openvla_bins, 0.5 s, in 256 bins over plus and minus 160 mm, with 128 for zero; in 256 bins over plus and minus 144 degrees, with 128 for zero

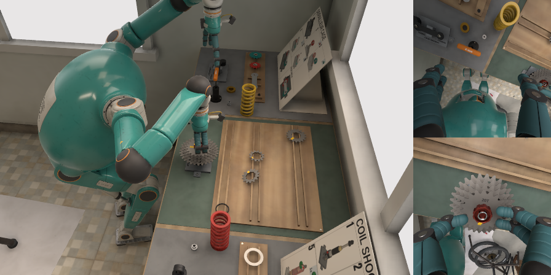R -25 23 1225, -1 72 69, 15 68 -71, 44, tips 0 -31 130, 12 30 131, -12 30 131. L 20 -314 1336, 0 72 70, 22 68 -70, 126, tips 0 75 145, 12 -74 147, -12 -74 147. Base. Camera 958, 0 -72 -70

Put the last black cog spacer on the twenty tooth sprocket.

128 123 124 128 128 128 89 128 128 128 128 128 128 128 128 128 128 128 128 128 128 128 255 128 128 128 128 128 128 128 128 128 128 128 128
